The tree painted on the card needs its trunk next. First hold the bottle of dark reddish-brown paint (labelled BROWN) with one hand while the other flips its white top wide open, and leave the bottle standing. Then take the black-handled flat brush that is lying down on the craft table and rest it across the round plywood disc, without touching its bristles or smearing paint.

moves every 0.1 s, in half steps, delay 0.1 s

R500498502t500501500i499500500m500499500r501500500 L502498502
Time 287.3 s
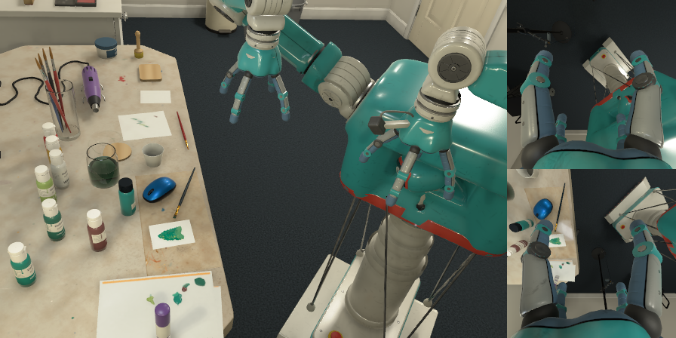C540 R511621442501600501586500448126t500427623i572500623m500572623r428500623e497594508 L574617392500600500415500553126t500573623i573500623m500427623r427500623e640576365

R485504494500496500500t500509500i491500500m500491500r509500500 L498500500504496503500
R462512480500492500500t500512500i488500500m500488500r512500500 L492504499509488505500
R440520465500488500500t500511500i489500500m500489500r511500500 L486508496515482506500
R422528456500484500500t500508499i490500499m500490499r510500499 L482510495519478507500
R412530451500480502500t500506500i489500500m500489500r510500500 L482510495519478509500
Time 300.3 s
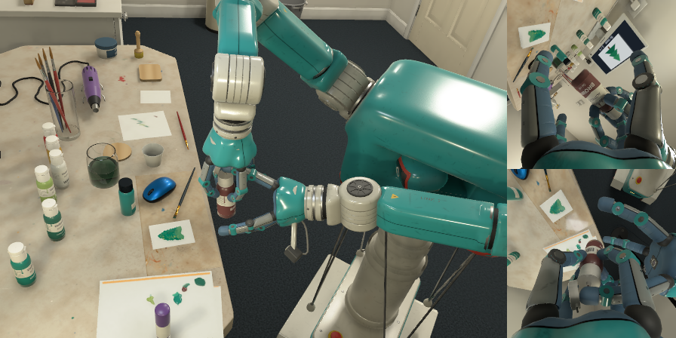C540 R501634392500600500556500417024t500482622i519500622m500519622r481500622e503580464 L504640392405526519480500402126t500573623i573500623m500427623r427500623e622610358

Rt500526483i465499475m501465475r535499473 L477500507e481510519
Ri465499475m501465475r535499473 L489498504e490504511
Ri465499475m501465475r535499473 L502496502
Ri465499475m501465475r535499473 L521492497
Ri465499475m501465475r535499473 L542490492
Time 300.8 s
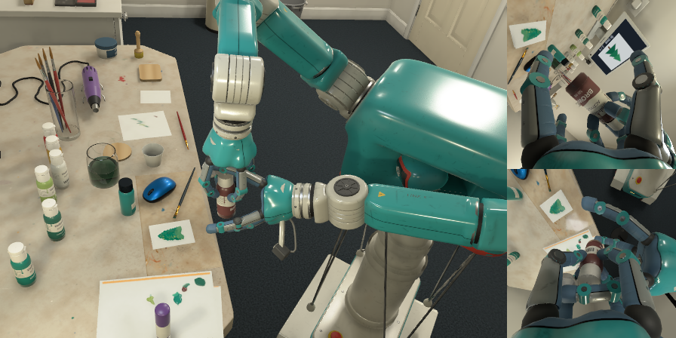C540 R501634392500600500556500417024t500482622i519500622m500519622r482500622e503579464 L500641393405526519480500402126t500573623i573500623m500427623r427500623e618611362

Ri465499475m501465475r535499473 L563490487
Ri465499475m501465475r535499473 L573492486e554492447
Ri465499475m501465475r535499473 L566492489e549494457
Ri465499475m501465475r535499473 L550494493e537498469
Ri465499475m501465475r535499473 L525496498e521502483
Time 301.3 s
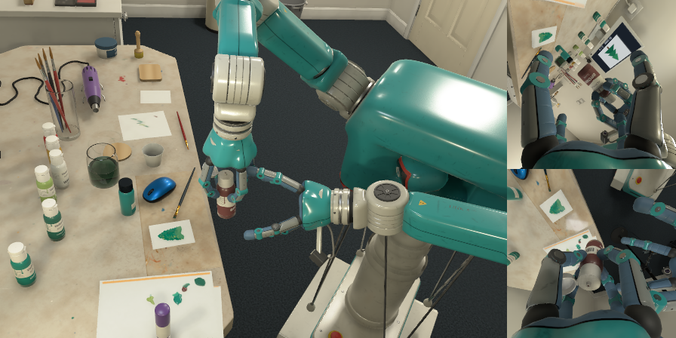C540 R501634392500600500556500417024t500482622i519500622m500519622r482500622e503580464 L516639390405526519480500402126t500573623i573500623m500427623r427500623e630610350

Ri465499475m501465475r535499473 L508496499e505498497
Ri465499475m501465475r535499473
Ri465499475m501465475r535499473
R496496501500498500500i465499475m501465475r535499473 L506496501
R471500504500488502500i465499475m501465475r535499473 L525494498
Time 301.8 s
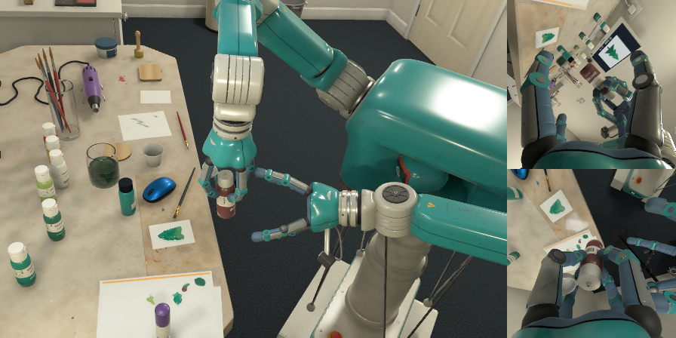C540 R500634392500600500556500417024t500482622i519500622m500519622r482500622e503579464 L518639389405526519480500402126t500573623i573500623m500427623r427500623e633609348

R447504506500476502500i465499475m501465475r535499473 L548492493
R430506508499468504500i465499476m501465476r535499473 L565490487
R420506509499464504500i465498476m501465476r535499473 L571488486
R418506510499464504500i465498475m501465475r535499473 L564488489
R418506510499464506500i465498475m501465475r535499473 L548492493
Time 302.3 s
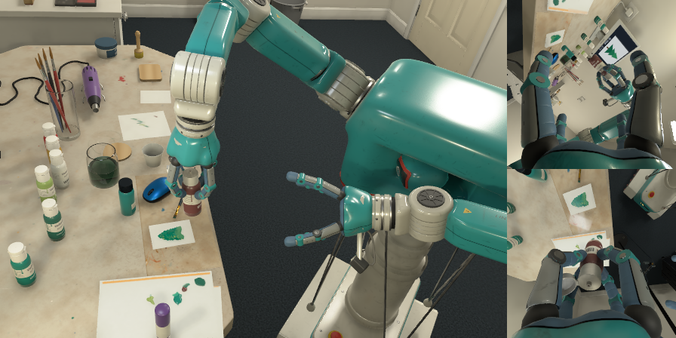C540 R483636393498600500575502434024t500482622i519500623m500519623r482500622e499584465 L533637386405526519480500402126t500573623i573500623m500427623r427500623e644608342

R418506510499464506500i465498475m501465475r535499473 L525494498
R416506510499462504500i465498475m501465475r535499473
R416508510499462504500i465498475m501465475r535499473
R418508508499462506500i465498475m501465475r535499473
R420506509499464506500i465498475m501465475r535499473
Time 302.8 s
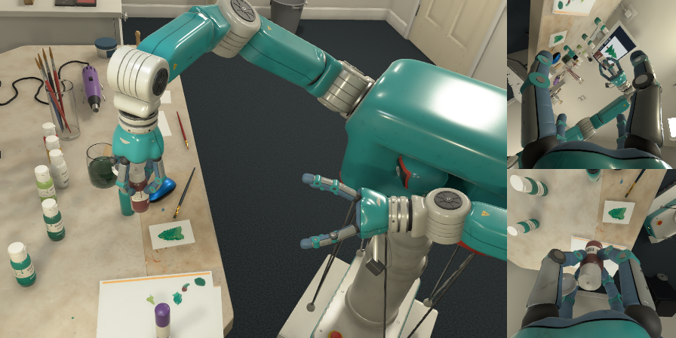C540 R460639395494600497593504464024t500482622i519500622m500519622r482500622e496591462 L538636385405526519480500402126t500573623i573500623m500427623r427500623e650607339

R420510509499464504500i465498475m501465475r535498473
R424528509499464504500i465498475m501465475r535498473
R434548509499470504500i465498475m501465475r535498473
R459570506499482504500i465498475m501465475r535498473
R481586503500490502500i465498475m501465475r535498473
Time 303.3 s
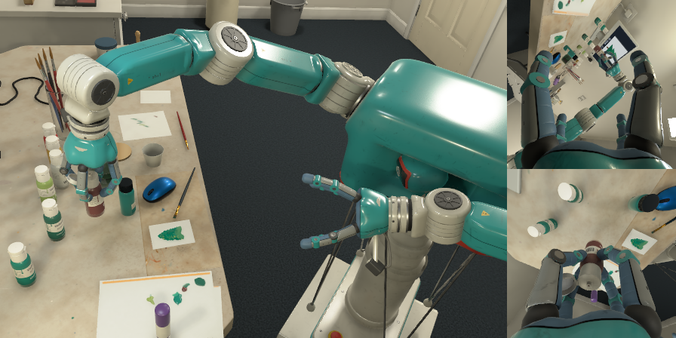C540 R440648397492600494599507493024t500482622i519500622m500519622r482500622e493601453 L537636385405526519480500402126t500573623i573500623m500427623r427500623e649607339

R494592501i465498475m501465475r535498473
R500590500i465498475m501465475r535498473e490526511
R502574502i465498475m501465475r535498473
R502554502i465498475m502465475r535498473
R502538502i465498475m502465475r535498473
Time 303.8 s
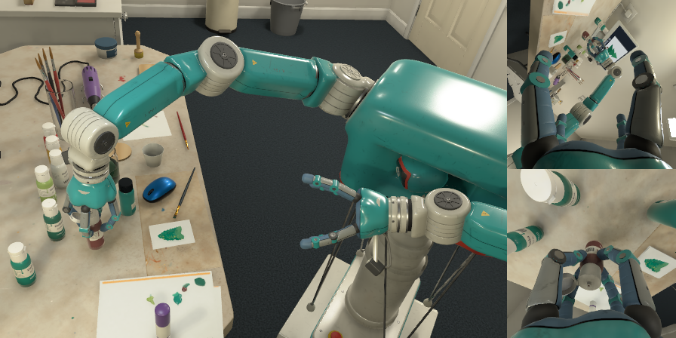C540 R439672397492600494600508496024t500482622i519500622m500519622r482500622e490610455 L538636385405526519480500402126t500573623i573500623m500427623r427500623e649607339

R502524500t500519489i473499485m501473485r527499483
Rt500506498i491500497m500491497r509500497
R500498500t500499500i501500500m500501500r499500500
Rt500498500i502500500m500502500r498500500
R502498502t500497499i503500499m500503499r497500499
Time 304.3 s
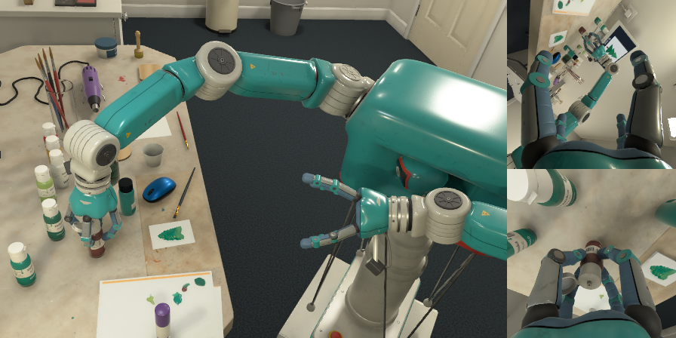C540 R438677397492600494600508496028t500480623i521500623m500521623r480500623e489613455 L538636386405526519480500402126t500573623i573500623m500427623r427500623e650607339

Rt500496499i504500499m500504499r496500499
Rt500488500i511500500m500511500r488500500
Rt500490501
hold
hold
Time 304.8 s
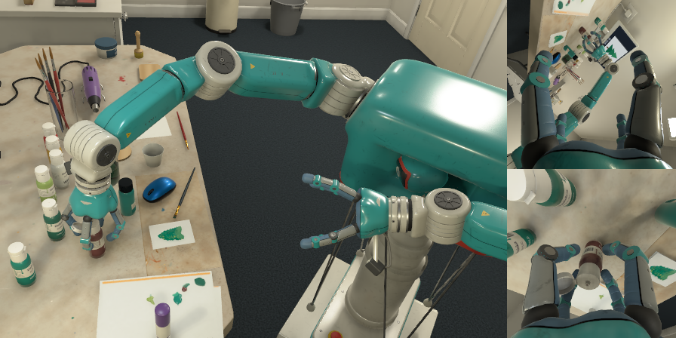C540 R439677397492600494600508496049t500469623i531500623m500531623r469500623e489613455 L538636385405526519480500402126t500573623i573500623m500427623r427500623e649607339

Rt500499500
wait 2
R500476500t500495500i505500500m500505500r495500500
R500454500
R502432500i504500500
R503418505
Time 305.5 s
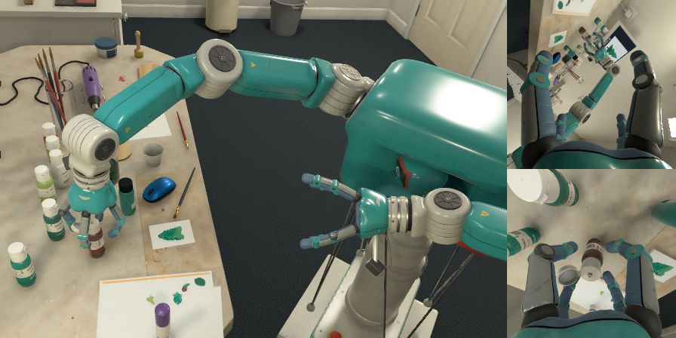C540 R438672396492599494600508496058t500464623i536500623m500536623r464500623e490611455 L537636385405526519480500402126t500573623i573500623m500427623r427500623e649607339

R503404505500502500500
R507400509500504500500t500504500i496500500m500496500r504500500
R524420528500514500500t500512500i488500500m500488500r511500500
R541448552500526498500t500512500i488500500m500488500r512500500
R551478568501532496500t500512500i488500500m500488500r512500500
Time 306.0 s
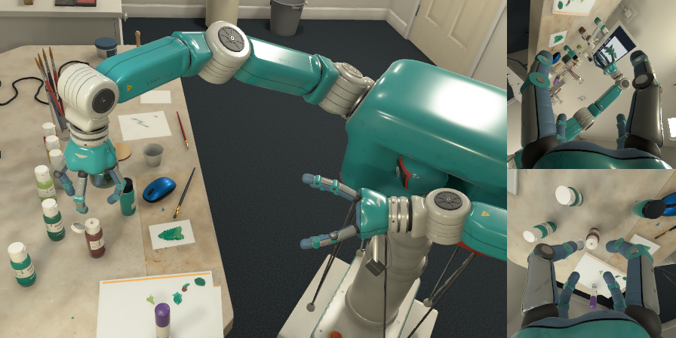C540 R441649399492599494599508491054t500467623i534500623m500534623r466500623e492601458 L538637385405526519480500402126t500573623i573500623m500427623r427500623e649607339

R554500571501534496500t500505500i495500500m500495500r510500500
R556510571501536494500t500505500i495500500m500495500r505500500e502486597
R558510573501536494500t500501500e505494592
R558508573501536494500t500507497i489500496m500489496r509500496e505506590
R556510573501536496500t500502500i497500500m500497500r502500500e506514586
